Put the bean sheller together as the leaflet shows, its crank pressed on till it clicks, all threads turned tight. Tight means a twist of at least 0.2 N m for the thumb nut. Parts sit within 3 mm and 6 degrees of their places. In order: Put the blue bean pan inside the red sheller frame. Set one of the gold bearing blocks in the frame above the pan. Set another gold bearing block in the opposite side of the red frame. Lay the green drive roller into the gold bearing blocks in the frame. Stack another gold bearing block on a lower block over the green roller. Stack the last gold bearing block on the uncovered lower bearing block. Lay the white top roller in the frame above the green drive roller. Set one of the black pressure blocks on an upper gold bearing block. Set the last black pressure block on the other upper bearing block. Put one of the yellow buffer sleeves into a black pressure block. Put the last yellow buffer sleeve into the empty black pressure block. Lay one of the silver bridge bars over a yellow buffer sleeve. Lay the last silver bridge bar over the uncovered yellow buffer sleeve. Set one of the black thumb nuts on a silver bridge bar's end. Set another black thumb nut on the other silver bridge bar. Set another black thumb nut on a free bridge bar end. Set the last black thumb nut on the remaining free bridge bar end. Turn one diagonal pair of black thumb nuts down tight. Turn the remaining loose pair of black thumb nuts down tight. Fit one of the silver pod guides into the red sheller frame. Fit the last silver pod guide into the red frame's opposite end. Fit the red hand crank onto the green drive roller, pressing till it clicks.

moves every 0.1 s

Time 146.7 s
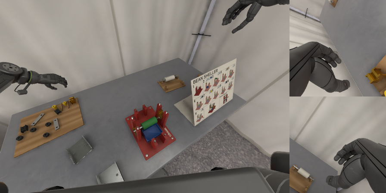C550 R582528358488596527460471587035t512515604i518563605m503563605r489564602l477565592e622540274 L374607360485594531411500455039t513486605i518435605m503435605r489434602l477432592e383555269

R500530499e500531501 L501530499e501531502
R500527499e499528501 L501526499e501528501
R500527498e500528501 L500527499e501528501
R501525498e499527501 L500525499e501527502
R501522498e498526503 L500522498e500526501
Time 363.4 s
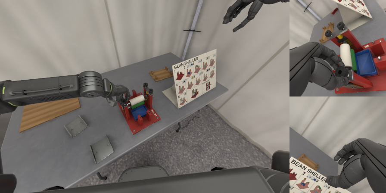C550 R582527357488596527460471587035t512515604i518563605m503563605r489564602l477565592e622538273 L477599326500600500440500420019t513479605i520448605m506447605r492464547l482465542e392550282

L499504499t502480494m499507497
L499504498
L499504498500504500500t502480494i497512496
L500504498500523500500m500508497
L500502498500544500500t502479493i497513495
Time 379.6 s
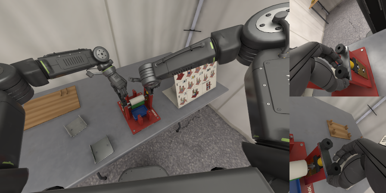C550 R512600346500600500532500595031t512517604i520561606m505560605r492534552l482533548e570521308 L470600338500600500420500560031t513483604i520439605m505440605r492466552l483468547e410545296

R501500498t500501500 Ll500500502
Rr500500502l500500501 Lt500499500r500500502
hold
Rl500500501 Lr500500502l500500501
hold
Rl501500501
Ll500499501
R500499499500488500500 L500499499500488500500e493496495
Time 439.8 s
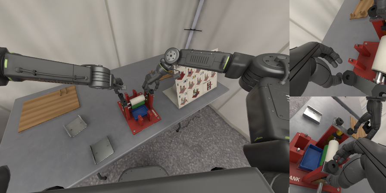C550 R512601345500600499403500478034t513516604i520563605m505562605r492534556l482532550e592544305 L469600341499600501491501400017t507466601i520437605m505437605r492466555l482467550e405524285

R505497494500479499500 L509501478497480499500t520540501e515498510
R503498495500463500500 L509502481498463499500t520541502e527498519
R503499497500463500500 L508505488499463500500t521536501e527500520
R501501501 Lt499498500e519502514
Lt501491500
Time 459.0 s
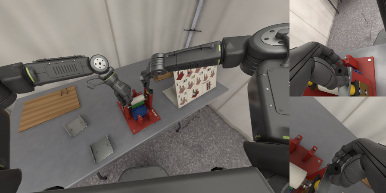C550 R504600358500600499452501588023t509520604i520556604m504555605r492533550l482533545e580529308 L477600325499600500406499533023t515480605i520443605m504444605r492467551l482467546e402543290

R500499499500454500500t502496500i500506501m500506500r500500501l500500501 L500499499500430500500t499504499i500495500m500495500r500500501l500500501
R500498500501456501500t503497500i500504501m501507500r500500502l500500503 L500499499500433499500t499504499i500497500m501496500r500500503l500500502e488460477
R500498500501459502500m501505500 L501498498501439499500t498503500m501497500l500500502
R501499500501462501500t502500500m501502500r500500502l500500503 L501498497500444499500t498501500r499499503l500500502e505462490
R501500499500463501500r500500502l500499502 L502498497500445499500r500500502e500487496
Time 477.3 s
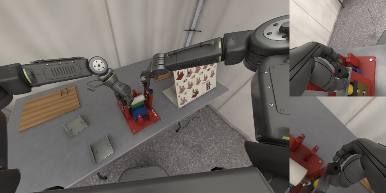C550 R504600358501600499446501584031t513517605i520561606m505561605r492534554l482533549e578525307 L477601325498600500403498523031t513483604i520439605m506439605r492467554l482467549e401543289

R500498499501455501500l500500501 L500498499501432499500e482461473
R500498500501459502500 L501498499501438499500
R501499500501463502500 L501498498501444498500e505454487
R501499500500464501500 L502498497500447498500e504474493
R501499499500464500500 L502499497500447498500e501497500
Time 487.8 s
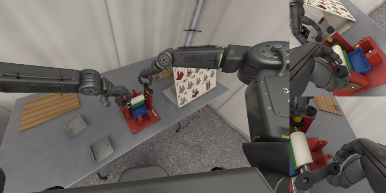C550 R504600358501600500406501534031t512517604i520560605m505561605r492533553l482532548e585538309 L477601325498600498429497430031t513483604i520438605m505439605r492467553l482468548e396529282

R500500499500455501500l500500501 L501498501502431499500r500500502l500500501
R500500499500452501500t501505500i500497500m500496500r500500502l500501502e477528511 L501497502503427499500t500495500i500505500m500505500r500500502l500499502e535498530
R500499498501451501500m500496500 L501497501503424499500e556477534
R500499498501457501500m500496500 L501497501503434500500i500506500e564463529
R500499498501470500500t500499500i500497500m500496500 L500498500502454501500t499496500i500505500m501500500e553465518
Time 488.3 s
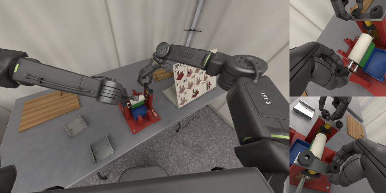C550 R504600358500600500404500473024t514521604i520557605m505557605r492533556l482533550e577549312 L477601325501600499515499401023t513479604i520444606m505443605r492467555l482467550e410526291

R500499498500491500500m500496500 L499498500501486501500t500497499i499502499m500502499
R499499499500514499500i500497500 L499499500500522501500t501486496i499506498m500507497r500499499l500500499
R499499499500533499500t500505499i499500500m500499499 L499499499500550500500t503477492i498510497m499512496r500500497l500500498
R500499499501544499500t501515497i499496499m500495498r500500498l500500498 L499499499500567500500t503474490i499511496m500512495l501500498
R500499499501546500500t502522494i499493498m500491496e526477489 L499499499501571500500t502473489i498512496r500500498l501500498e454513471
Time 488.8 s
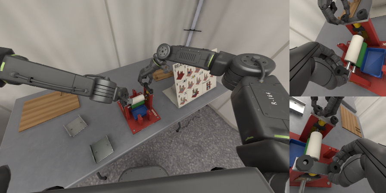C550 R505600358501600500400501499020t513522604i519555605m505555605r492533555l482533549e580547312 L477600325500600498475498403018t514476604i520446605m505445604r492467553l482467548e407522288

R500499499500543501500t502523492i499490497m500489495r500500497l501500498 L499499499501567500500m500512495r500500498l501500498
R500499499500539502500t503525490i499488496m499487494l501500498 L499499499501561499500t501475490r500500498
R500499499500535501500t503526490r500500498e502468494 L500499500501555499500r500500498l500500498e491502492
R500498499500533501500r500500498l500500498 L500499501501552498500e487525499
R499499499500532500500r500500498l500500498 L500499501501550498500t501477491i499511496m499512495r500500498l500500498e481549503
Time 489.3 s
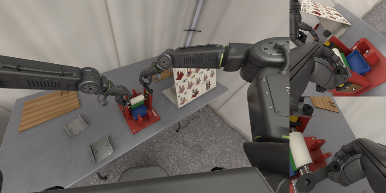C550 R504600358500600500413500549018t513524604i520554605m504555604r492533551l482533546e584536308 L477601325498600499413498451017t515476604i519446605m505445604r492467550l482467545e399524282

R499499499500535500500r500500498e489473497 L500499501500554498500t500478492i499510497m500510496r500500498
R499499499500540500500 L500499500500561498500t499479492i499509497r500499498l500499498
R500499499500545500500t503524491r500500498l500501498 L500499500500569498500t498480493m500508497
R500499500500548501500 L501499499499574498500t498481493i499509497e530530532
R500499500501542501500t502512497i499495499m500494498r500500499l500500499 L501499499499565498500t499490498i499504499m500504499
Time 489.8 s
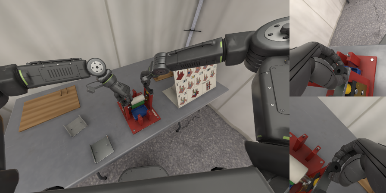C550 R505600358500600499452501588018t512524604i520554604m504555604r492533549l482534544e579526308 L477601325498600500406498534018t515476604i520446605m505445605r492466548l482466543e399543288

R500499500501529501500t501500500i499500500m500499500r500500501l500499501 L502499499499544498500t501500500i500501500m500501500r500501500l500501501
R500499499501516500500t500499500i500501500m500501500l500500501 Lt501501500i500499500m500499500
R500499499t501499500i500502500m500502500l500500501 Lt500501500i500498500m500498500
Rt501499500i500502500m500502500 L501499499500503500500t499501500i500498500m500497500
Rt501499500i500503500m500503500 Lt499501500i500497500m500497500
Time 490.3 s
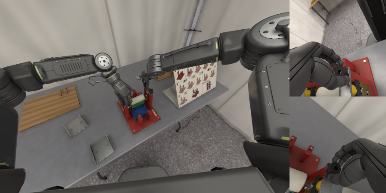C550 R505600358500600500470500596024t512520604i520556605m504557605r492533550l482534545e576525308 L477600325500600500420500559024t516480605i520444605m505442605r492467548l482467544e406545293

Rt501497500i500503500m500503500 Lt498503499i500497500
Ri500501500 Li500497500
Ri500501500r500500502l500500501 Lt498502499
Ri500501500m501501500r500500503l500500502 Lm500499500r500500501l500500501
R500499499500492500500i500502500m501501500l500500503 L500499499500487500500t499501500i500499500r500500503e494494495
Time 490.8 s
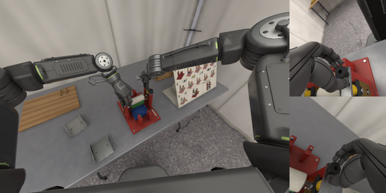C550 R504600358500600500470500595029t512518604i520559605m505560605r492533552l482534546e576525308 L477600325500600500420500560029t514483603i520440605m505441605r492467549l482467545e406545293

R500499499500477500500r500501503 L500500499500465500500t499500501m500498500l500499503
R500500499500463500500r500501503l501499503 L500500499500444500500t499500501i500499500r499499504l500500503
R501500498500455500500 L500499499501432500500e471474470
R500499499501455501500l500500501 L500498499501430500500t499500500r500499503
R501498500501458501500l500500501 L501498499501436499500r500500502l500500501
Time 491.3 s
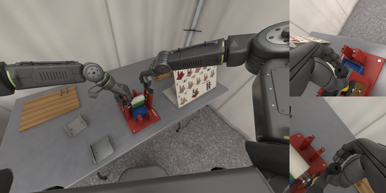C550 R504600358501600499432501574030t512518604i520560605m505561605r492534555l482533550e581528307 L477601326498600500400498496031t513483604i520439605m505439605r491466553l482467548e397537285

R501499500501462501500 L501498498500442498500r500500502l501500501e504456487
R501499500501463501500 L502498497500446498500l501500501e503476493
R501499499500463501500 L502499497500446498500l501500501e498503499
R500499499500462501500 L501498499501443499500l500500501
R499499498500458500500 L500498502502436499500
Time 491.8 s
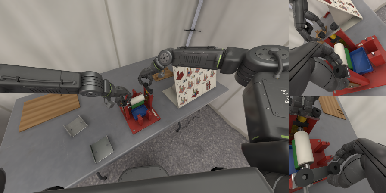C550 R504600358500600499403501526030t512518604i520560605m505561605r492534555l482533550e585540309 L477601325498600498437497422031t513483604i520439605m505439605r492466555l482467549e396530282

R500500498500455500500t500503500i500499500m500498500e480528511 L500497502502430499500t500498500i500502500m500502500e528505527
R500500498501452501500t500505500i500497500m500496500 L501497502502426499500t500495500i500504500m500504500e544492534
R500500498500453501500m500496500 L501497501503428500500i500504500e554488536
R500499499500464501500t500504500i500497500m500496500 L501498500502446500500t500496500i500504500m500504500
R500499499500480500500t500499500i500497501m500496500 L500499499502471501500t500496500i500504500m500504500e527492514
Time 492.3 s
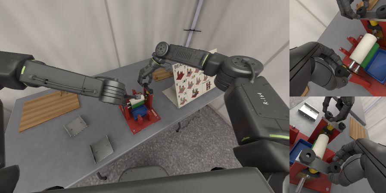C550 R504600358500600499405500468023t513521605i520557605m505556605r492534555l482533550e575550313 L477601325501600499522499402023t512479604i520444605m505443605r491466555l482467550e410529293

R499499499501505500500i500497501m500501500 L500499499501508501500t501496499i500501500m500501500
R499499499501526499500t500501500i500501500m500499500 L500500499500540501500t502487496i499504498m500504498r500500498l500500499e472499481
R500499499501541500500t501513497i499497498m500495498r500500499l500500499 L500500499500562500500t503476492i498509497m500509496l501500498
R500499499500547500500t502522493i499492497m500490496r500500497l500500498e528478489 L500500499500571500500t503472489i498513496m500512495r500500497e457502467
R500499498500546501500t502524492i499490497m500490496l501500498 L500499499500570500500t502474490l501500498
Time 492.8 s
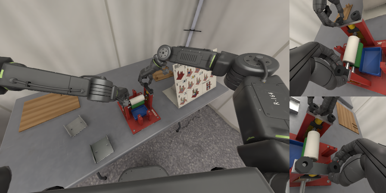C550 R505600358501600500400501506019t511523604i520555604m505553604r492534554l482533549e581547311 L477601325499600498464498407019t513476604i519445605m505445604r492466553l482467548e402528287

R500499498500542501500t504526490i499490497m499490496l501500498 L500499499500566499500t502473489i499514495m499512495r500500498l500500498
R500499498500539501500t505528489i498489497m499489496r499500498l501500498e504466493 L500499499501560499500r500500498e490497488
R499499498500537501500t506529488i498488496m499488495r499500498l500500498 L500499500501556498500r500500498l500500498e490514496
R499498499500536501500r500500498l500500498 L500499501502554498500
R499499498500538500500t506527489i498488496r500500498l500500498e488471497 L500499501501558498500i497513496r500500498l501499498
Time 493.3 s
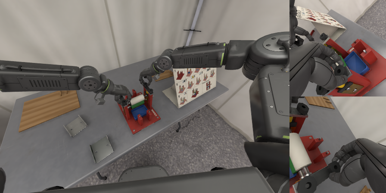C550 R505600358500600499417501556017t510524604i520554604m504553604r492534551l482533546e584533308 L477601325498600499408498462018t514476604i521446604m504446604r492466550l482467545e396530282

R499499499500542500500t507525491i498489497m500489496r500500498 L501499500500566499500
R499499499500546500500t507522492i498491497m500490496r500500498l500500498 L501499499500572499500
R499499499501549500500t507519494i499492498m500492497 L501499498499576498500t498476491i498513496m501510497r500500498l500500499e531531533
R499499499502541500500t503510498i499496499m500496499 L501498498499563498500t499488496i499507498m501505498r500500499
R499499499502527500500t499500500i500499500m500499500r500500501l500500501 L502499498499541498500t499500500i501500500m500500499r500500501l500500501
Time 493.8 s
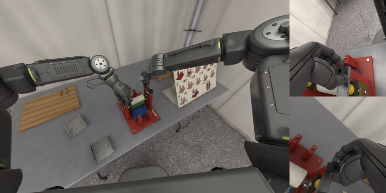C550 R505600358500600499459501591018t511523604i520555605m504554605r492534549l482533544e578525308 L477601325499600500410499544018t515476604i520445605m505446604r492466548l482466543e402544291

R499499499501504500500t499500500i500501500m500501500 L501499498500506499500t500501500i500499500m499499500r500500501l500500501
R499499499500482500500t500499500i500502500m500502500 L501499498500472500500t500501500i500498500m499498500e485493487
R500500499500464499500t501499500i500503500m500503500 L500499499500446501500t499501500i499497500m500497500
R500499499500455499500t501498500i500504500m500503500 L500499499500432501500t500501500i500496500m500496500
R500499499501454500500t502495500i500504500m500505500r500500502l500500501 L500499499500430500500t500502499m500498500e481464474
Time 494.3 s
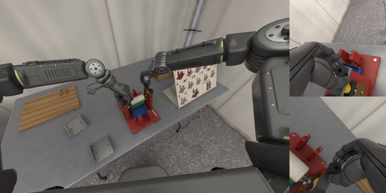C550 R504600358501600499436502577025t510520604i520559605m504558605r492534550l482533545e580526307 L477601326498600500400498504026t515480604i520441605m504442604r492466549l482466544e398541287

R500498500501457501500t502496500m501505500r500500503 L501498498501434499500t500502500m500498500r500500501l500500501
R501499500501460502500t502498500m501503500r500500503l500500501 L501498497500440499500t499502500i500499500m501498501r500500503l500500502e500462487
R501499500501461501500r500501503l500500501 L501498497500442499500t498501501l500500503e501481494
R501500499501460501500r500500503l500500501 L502499498500440498500m501498501r500501503
R500499499500458501500r500500502l500500501 L501498500502436498500r500500502l500500502
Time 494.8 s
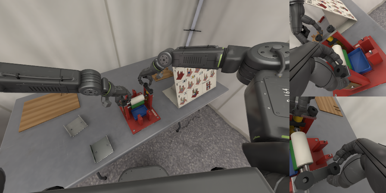C550 R504600358501600500405501532031t512517604i520561605m505561605r492534554l482533547e585539309 L477601325498600498430497429030t513482605i520439605m505440605r492467553l482466547e396530282

R500500499500455500500l501500501 L501498502503430498500r500500502e521505522
R500500498500452501500t501505500i500496500m500495500r500500501l501500503 L501497502503427499500t499494500i500505500m500505500r500499502l501501503e537497531
R501500498500450501500 L501497502502424500500e551491537
R501499498500457501500t501505500m500495500l500500502 L501497501502436500500t500494500m500505500
R500499498500471501500t500499500i500496500m500496500 L501498500502457501500t500497499i499500500m500501500e537492522
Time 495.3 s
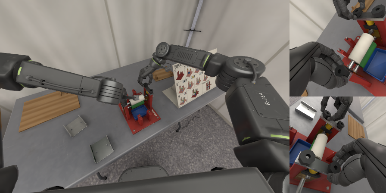C550 R504600358500600499404500471023t513521605i520557605m505556605r492534556l482533550e576550313 L477601326501600499517499401022t512479605i520444605m505443606r492466555l483467550e408529292

R499499499501493500500t499501500i500501501m501500500 L500499499501490501500t502486496i499505499m500505498r500500499l500500499
R499499499501517499500t500512497i499496499m500496498r500500499l500500499e512493496 L500499499500525501500t504476491i498510497m500510495r500500497l500500498e483496488
R500499499501535499500t501521494i499493498m500492497r500500497l500500498 L500500498500552501500t505470488i498513496m500513494
R500499499500545500500t501514496i500495498m499495498l501500498 L500499499500568500500t504472488l501500498e456502467
R499499498500546501500t503515496i500495499m500494498l501500498 L499499499500572500500t502472488i499512496m500513495r500500498l501500498
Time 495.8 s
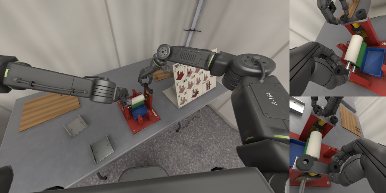C550 R505600358501600500400501500019t511523604i520555605m505554604r492534553l482533548e580547312 L477601325499600499473498404018t514476604i519446605m505445604r492466552l483467548e404528288

R499499498500544501500t503518494i499494498m500493497r500500498l501501498e517471490 L499499499500568499500r500500498
R499499498500541501500t504522492i498492497m500491496r500500498l500500498 L500499499500563499500t501473489r500500498l500500498
R500499498500538501500t504525490i498490497m499490496r500500498l500500498 L500499500501558498500t501475490i498511496m499513495r500500498l500500498e491506493
R500498498500536501500t505528489i499489497m499489496r500500498l500500498 L500499501501555498500t501478492i498510497m499511496r500500498
R500498499500536500500t505527489r500500498e489467496 L500499501501556498500t501479492i498508497r500500498l500500498
